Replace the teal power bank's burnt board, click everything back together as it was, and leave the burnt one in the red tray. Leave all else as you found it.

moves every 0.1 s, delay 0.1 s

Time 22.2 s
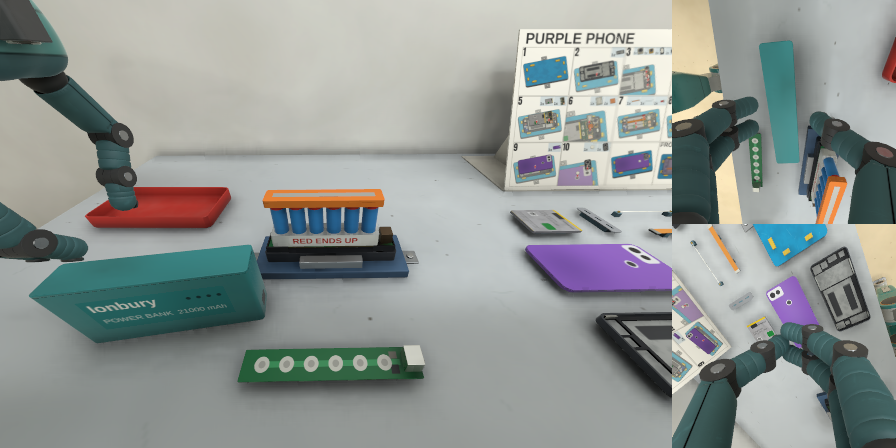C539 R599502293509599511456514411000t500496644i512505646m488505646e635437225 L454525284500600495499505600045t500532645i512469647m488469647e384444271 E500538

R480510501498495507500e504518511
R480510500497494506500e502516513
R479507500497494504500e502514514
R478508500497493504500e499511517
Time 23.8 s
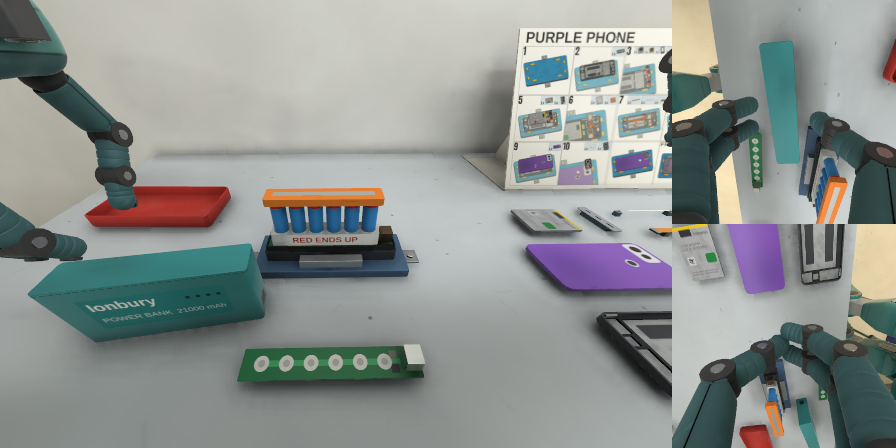C539 R568511292495600497491497400000t500496644i512505646m488505646e631448251 L454525284500600495499505600045t500532645i512469647m488469647e384444271 E500538

R493500499499495498500e494496510
R494500498499496498500e494496509
R495498499500497499500e496494505
R496499499500497499500
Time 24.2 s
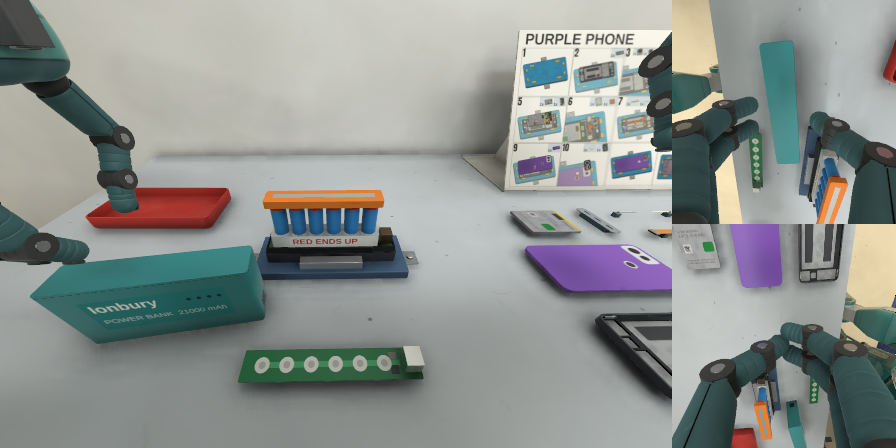C539 R565511291498600495498495400000t500496644i512505646m488505646e628446255 L454525284500600495499505600045t500532645i512469647m488469647e384444271 E500538

R497499499500498499500
R498500499500498499500
R499500500500499499500
hold
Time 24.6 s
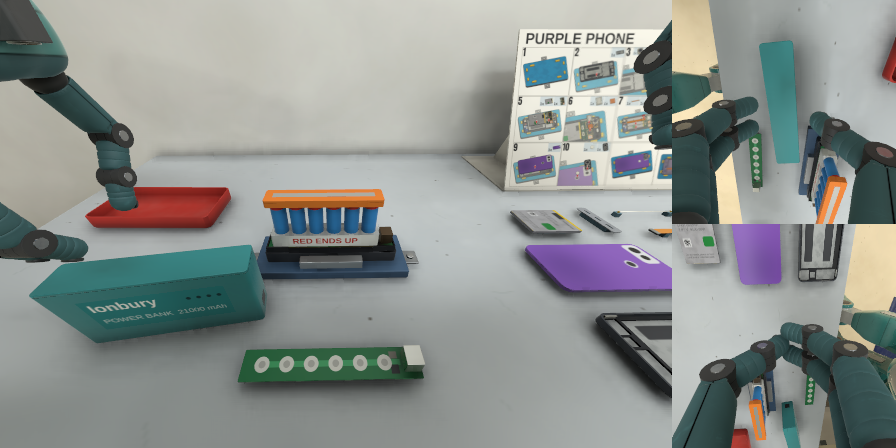C539 R563511291500600495502495400000t500496644i512505646m488505646e627445257 L454525284500600495499505600045t500532645i512469647m488469647e384444271 E500538

hold
R494501501t500498501i500501500m500501500
R487502502t500489502i500509501m500509501e492499512
R475505504t500479502i500519501m500519501
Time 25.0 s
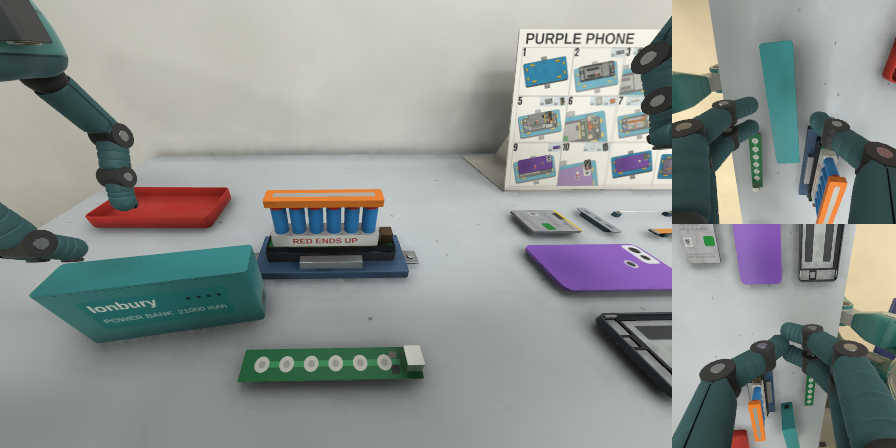C539 R562511291500600495502495400000t500496644i512505646m488505646e626445258 L454525284500600495499505600045t500532645i512469647m488469647e384444271 E500538

R464507507t500478500i500520500m500520500
R455509508t500485500
R452508509
R450509508
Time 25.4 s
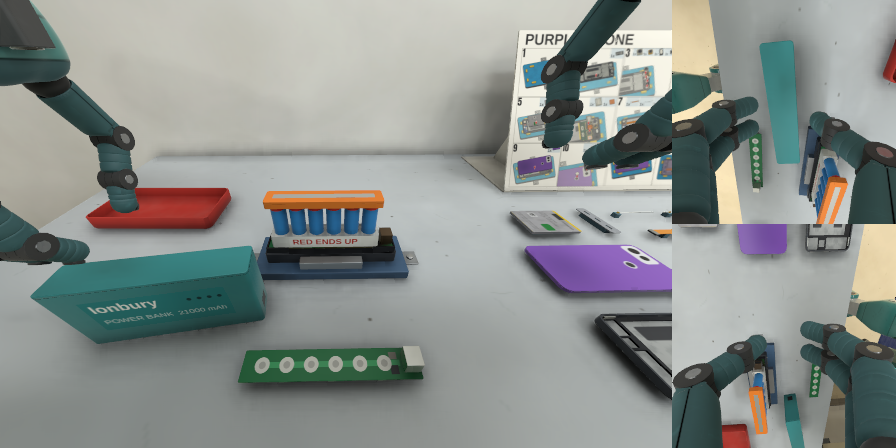C539 R548514294500600495502495400034t500474646i512524647m488524647e617448271 L454525284500600495499505600045t500532645i512469647m488469647e384444271 E500538

R450509508500500500500e457507534
R451509508e456506529
R451509509e454508525
R450509509e453508522
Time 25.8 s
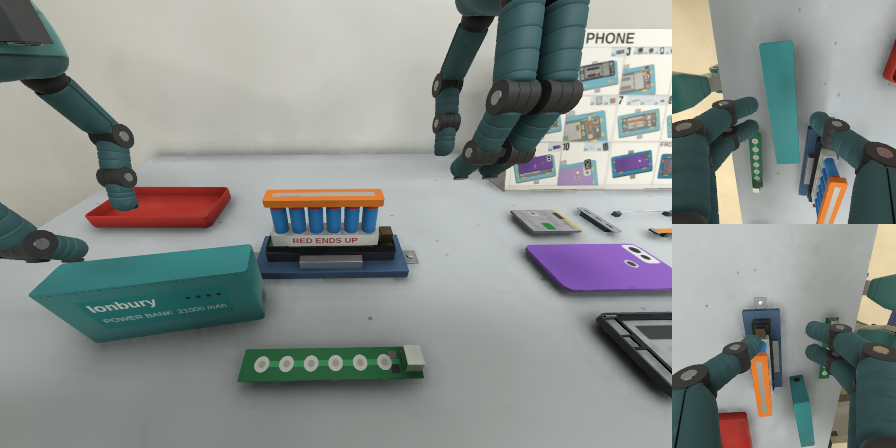C539 R527518298501600495502495400039t500471646i512527646m488527646e598452287 L454525284500600495499505600045t500532645i512469647m488469647e384444272 E500538

R450510508
R454509508
R460507508500500501500
R471506505
